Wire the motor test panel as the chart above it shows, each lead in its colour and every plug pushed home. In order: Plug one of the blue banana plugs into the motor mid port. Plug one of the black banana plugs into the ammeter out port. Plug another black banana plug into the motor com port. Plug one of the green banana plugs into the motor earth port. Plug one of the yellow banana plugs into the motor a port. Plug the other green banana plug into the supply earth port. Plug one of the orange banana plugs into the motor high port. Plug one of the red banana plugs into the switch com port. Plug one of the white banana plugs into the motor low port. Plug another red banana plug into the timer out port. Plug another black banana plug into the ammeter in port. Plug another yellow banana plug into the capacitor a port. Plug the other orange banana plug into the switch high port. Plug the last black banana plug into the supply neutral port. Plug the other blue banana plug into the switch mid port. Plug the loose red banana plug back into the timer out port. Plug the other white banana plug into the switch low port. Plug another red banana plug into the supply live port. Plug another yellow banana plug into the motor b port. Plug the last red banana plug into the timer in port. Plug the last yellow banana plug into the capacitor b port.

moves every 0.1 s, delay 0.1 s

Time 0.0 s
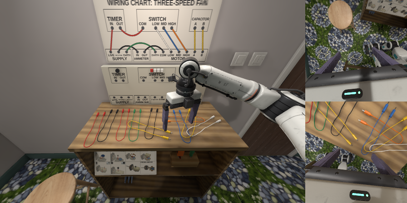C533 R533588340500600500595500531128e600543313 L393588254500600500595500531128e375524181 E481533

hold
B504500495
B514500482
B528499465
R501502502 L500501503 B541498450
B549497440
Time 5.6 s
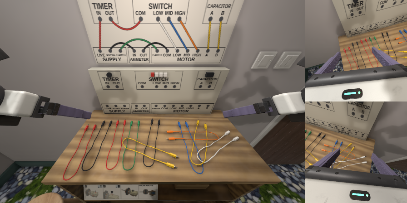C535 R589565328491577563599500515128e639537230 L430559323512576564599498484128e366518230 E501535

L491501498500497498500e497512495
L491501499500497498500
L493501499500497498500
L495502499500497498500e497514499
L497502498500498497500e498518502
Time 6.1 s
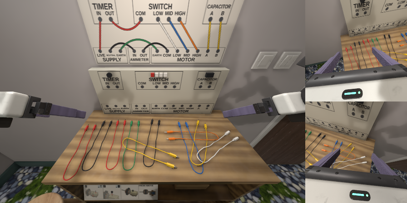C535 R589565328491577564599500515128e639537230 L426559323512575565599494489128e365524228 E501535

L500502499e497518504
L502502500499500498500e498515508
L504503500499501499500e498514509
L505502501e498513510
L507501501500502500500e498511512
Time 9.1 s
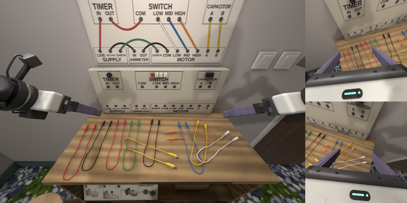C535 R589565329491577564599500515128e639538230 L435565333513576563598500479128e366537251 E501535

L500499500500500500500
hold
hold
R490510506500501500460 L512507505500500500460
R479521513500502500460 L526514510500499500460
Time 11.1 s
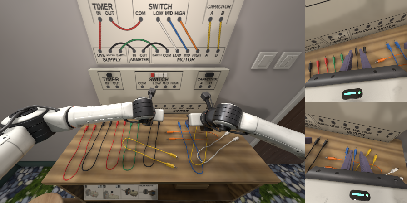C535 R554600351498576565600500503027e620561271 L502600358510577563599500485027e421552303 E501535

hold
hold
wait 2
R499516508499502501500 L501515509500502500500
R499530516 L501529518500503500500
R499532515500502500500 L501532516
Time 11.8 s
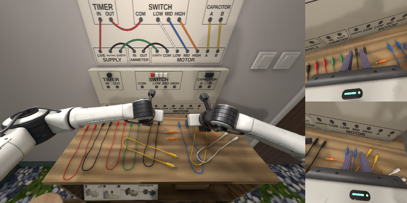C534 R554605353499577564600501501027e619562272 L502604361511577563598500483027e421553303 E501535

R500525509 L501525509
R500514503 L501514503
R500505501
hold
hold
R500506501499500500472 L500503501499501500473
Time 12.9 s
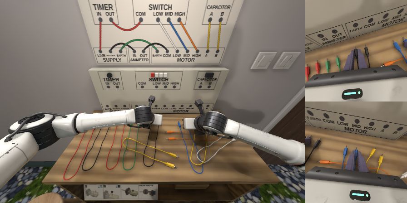C534 R554612357500576565600500500012e617566273 L503612365512576563598500481012e422557303 E501535

R500498500 L500496500
R500484498 L499482498500499500500
R499467499 L495466497501497500500
R496457503 L488457496500495500500
R494464516 L479463504499492500500
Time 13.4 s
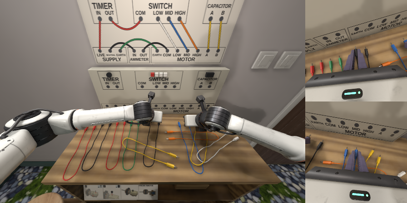C535 R554605356500576564600500500012e617563274 L502605363511576564599500483012e421553303 E501535

R492479532499501500500 L470478516500488500500
R493493537500501500500 L474494524500489500500
R496504531 L487505525
R500508520 L497508518
R501505509 L500505508
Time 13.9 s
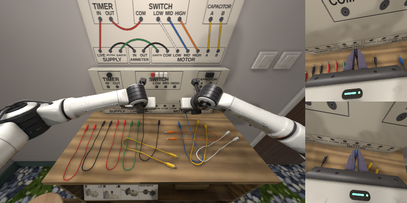C535 R551596371501577564600500499012e608559284 L490596373501577564600500498012e419548303 E501535

hold
hold
hold
hold
hold
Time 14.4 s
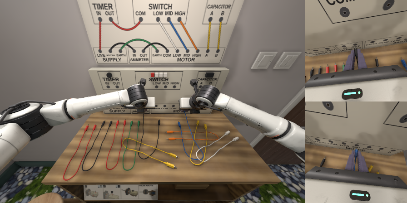C535 R551597373500577564600500499012e608560284 L491596374502577564600500498012e419548303 E501535

L501500502
L501500504
L501500507
L500500508
L499500506
Le501504500
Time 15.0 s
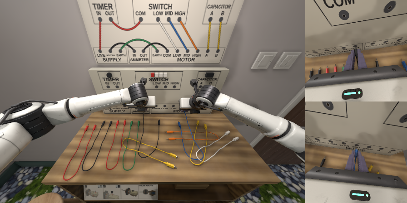C534 R551597373501577564600500499012e608560284 L491596377501577564600500498012e421548304 E501535

L500501502
hold
hold
L501501506
L501501510
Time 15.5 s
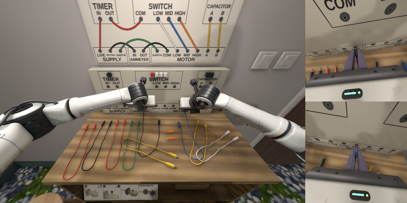C534 R551597373501577564600500499012e608560284 L491596377501577564600500498012e421549304 E501535

L500501512
L500502512
L500502509
R500501501 L500501502
L500501501
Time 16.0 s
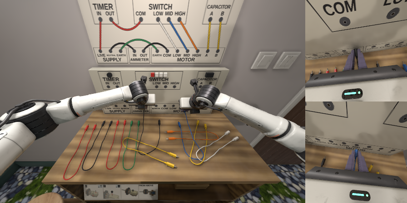C534 R551597373501577564600500499012e608560284 L491596380501577564600500498012e422548304 E501535

hold
hold
R499498500
R499497501
R499498502
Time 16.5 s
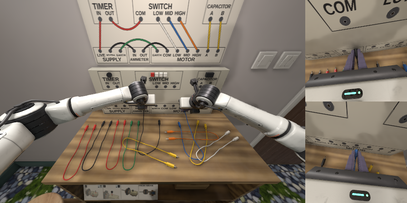C534 R550596373501577564600500499012e608559284 L491596379502577564600500498012e422548304 E501535

R499500504
R500500508
R500501509
R500501506
hold
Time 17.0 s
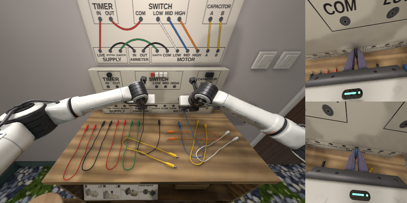C534 R550596375501577564600500499012e607559286 L491596380502577564600500498012e422549304 E501535

hold
hold
R500500507
R500501511
R500501512
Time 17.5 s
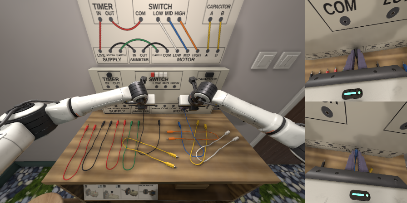C534 R550596377501577563600500499012e606559286 L491596380502577564600500498012e422549304 E501535

R500501513
R500501508
R500500503
R500500502
hold
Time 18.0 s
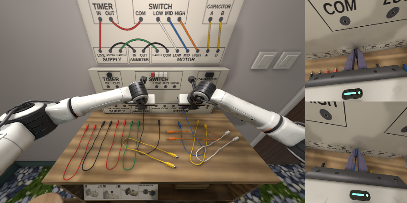C534 R550596378501577563600500499012e605558287 L491596379501577564600500498012e422549304 E501535

hold
R500500502501500500515 L500501501500500500515
hold
hold
hold
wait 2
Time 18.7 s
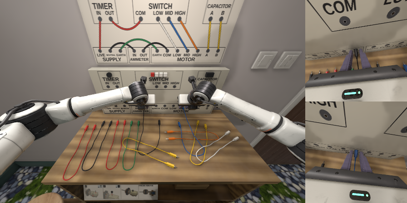C535 R550596378501577564600500499027e605559286 L491596379501577564600500498027e422549304 E501535

R500495492 L500496494
R500486479 L501489484
R507478467500499500500 L505483474
R517474459500498500500 L512482466
R529472456500496500500 L524486465
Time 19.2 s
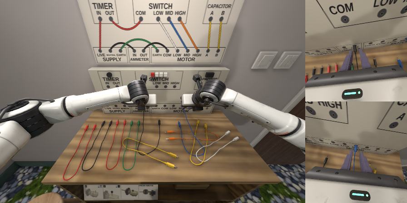C535 R554588365500576565600500500027e614555280 L493590369502576564600499498027e420546304 E501535

R537473456500495500500 L537491467500500501500
R542474456499495500500 L542502472
R544475456499494500500 L538517480
R543474457499494500500 L527526489e525516501
R542475457499494500500 L515527496
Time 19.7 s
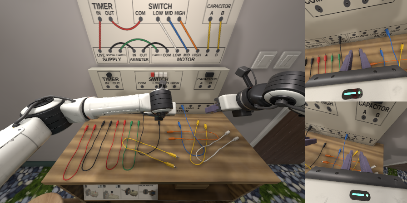C535 R575573341493576565599500510027e634545251 L512594356501576565600501498027e436548306 E501535

R536477462500495500500 L506520500
R528482470500496500500 L502509501
R519488481
R509495492
hold
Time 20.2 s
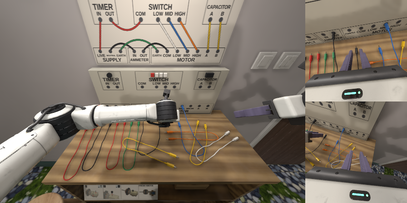C534 R588565327489576564599500516027e639537228 L513600356501576565600500498027e438551306 E501535

hold
R500500500
hold
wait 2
L499514509500501500500
L499528517500502500500
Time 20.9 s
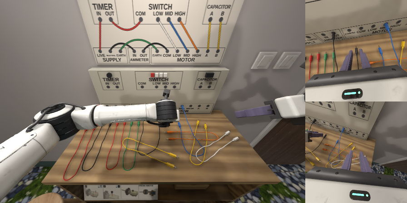C534 R588565327490576564599500516027e639537227 L513602358502576564600500497027e438552306 E501535

L500531515
L501525508
L501513503500501499500
L500505500
hold
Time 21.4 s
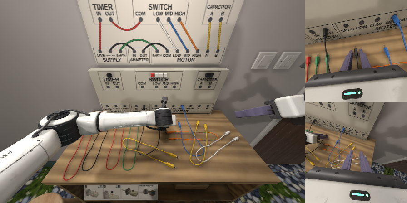C534 R588565327490576564599500516027e639537227 L514612362503577564600500496027e438556305 E501535

hold
L499501500500500500473
hold
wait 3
L502501500
L502499500
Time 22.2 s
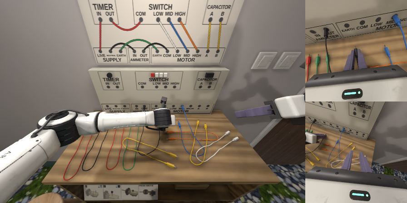C535 R588565327490576564599500516027e639537227 L513612362503576565600500495012e437556305 E501535

L502487498
L502472497500500500500
L506461497500499501500e509482504
L512458501500498501500e518481504
L519470514500497501500e527485502
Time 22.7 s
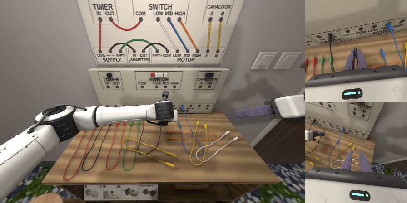C535 R588565327490576564599500516027e639537227 L515602361503576565600500496012e439551306 E501535

L523486526500497500500
L516501528
L505509524
L500508514
hold
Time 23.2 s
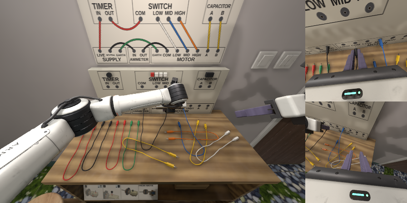C535 R588565327490576564599500516027e639537227 L523596372500577564600501500012e452547306 E501535

hold
hold
hold
L500501503
L500501506
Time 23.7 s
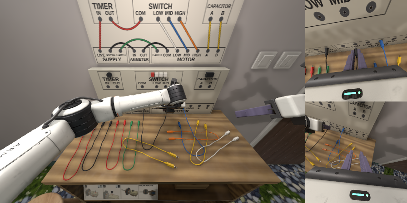C535 R588565327490576564599500516027e639537227 L523596373500576564600500499012e452547306 E501535

L500501508
L500500508
L500499506
hold
hold
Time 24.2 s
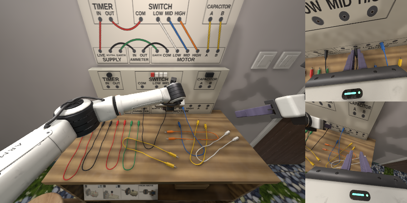C534 R588565327490576564599500516027e639537227 L523596376500577564600500499012e453547306 E501535

hold
L499501507
L499501512
L499501513
L499501513
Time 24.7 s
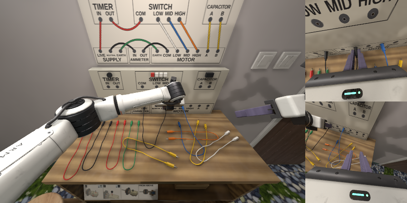C534 R588565327490576564599500516027e639537228 L523596378500577563600500499012e454547306 E501535

L499501508
L499501503
hold
hold
hold
L500501503501500500515
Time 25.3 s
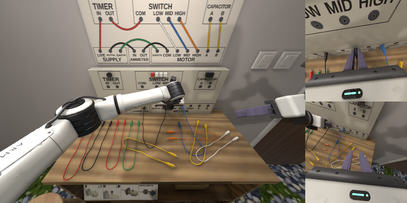C534 R588565327490576564599500516027e639537227 L523596378500577564600500499012e454546306 E501535

hold
hold
hold
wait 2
R497505504500502500500 L500495493
R492514512500508500500 L500488482
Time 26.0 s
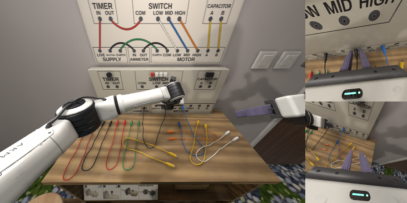C535 R588565327490576564599500516027e639537227 L523596379500576564600500499027e454547305 E501535

R486525521500514500500 L493483474
R481533528500519500500 L481483468499499500500e474496503
R478538531500522500500 L466487469499498500500e461501501
R477539533500523500500 L453493474500498500500
R476539532500523500500 L445498478500498500500
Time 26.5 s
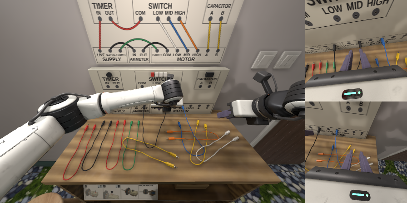C535 R579582341510577564599501484027e630551260 L512588364500576565600500500027e436546306 E501535

R477538530500523500500 L443500479499497501500
R481533526500520499500 L447506482499497501500
R485526520500515499500e468509531 L452518487499497501500
R491516512500509500500e483498518 L463526493
R497506505501504500500 L477528498
